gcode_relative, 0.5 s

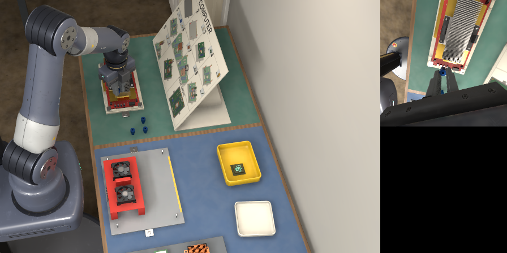R 328 311 908, 0 -1 -100, 85 53 0, 14. Base. Camera 236 -845 2269, 17 57 -80, 98 -21 6

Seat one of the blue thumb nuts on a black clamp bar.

G91 G1 X-17.1 Y54.9 Z-14.5 A-0.1 B0.0 C20.9 S9.5
